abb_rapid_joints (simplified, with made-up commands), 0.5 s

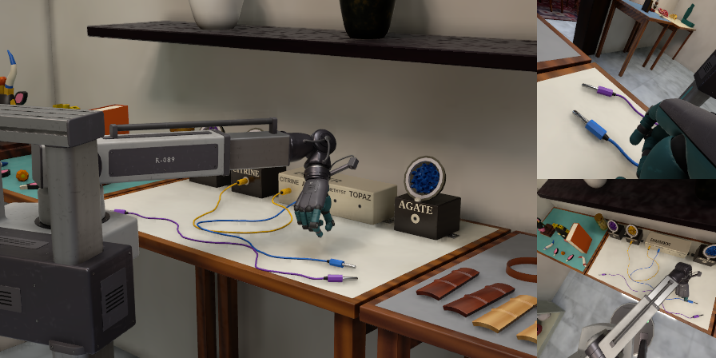R joints 41 87 141 -33 -109 141, 406 -461 54, 0 -22 -98, -100 3 0, 20, tips 16 20 105, 17 75 106, 6 36 87, -9 32 78, -18 32 70. Torso joints 695. Base. Camera -1407 -1095 674, 89 38 -24, 39 -92 -1
MoveAbsJ [40.8,87.4,141.1,-32.8,-108.7,140.5], v10, fine, tool0;
g_MoveTo 20.3;
Set_thumb [16.1,20.3,105.2];
Set_index [16.8,75.1,105.5];
Set_middle [6.3,36.1,86.9];
Set_ring [-8.9,31.7,78.1];
Set_little [-18.4,32.3,69.8];
Set_torso [694.6];
Set_base [0.0,0.0,0.0];

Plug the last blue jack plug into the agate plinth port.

MoveAbsJ [47.3,84.5,150.5,-31.9,-107.1,143.8], v150, fine, tool0;
g_MoveTo 20.1;
Set_thumb [16.0,20.3,105.2];
Set_index [16.5,74.6,105.4];
Set_middle [6.3,36.2,87.1];
Set_ring [-9.2,31.6,77.1];
Set_little [-18.0,32.3,70.0];
Set_base [0.2,-0.1,0.0];
